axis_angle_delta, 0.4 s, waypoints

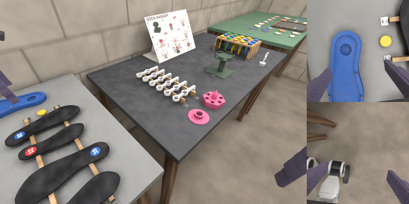R 339 -270 120, 0 0 -100, 0 -100 0, 128. L 440 667 100, 11 6 -99, -51 -85 -11, 114. Base. Camera 151 22 440, 72 20 -66, 26 -96 0

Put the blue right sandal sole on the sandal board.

right position: 0.0 0.0 0.0; rotation: 0.26 0.96 -0.05 0.1
left position: -0.6 6.1 0.1; rotation: 0.54 0.30 -0.79 5.9
base: 0.0 0.0 0.0
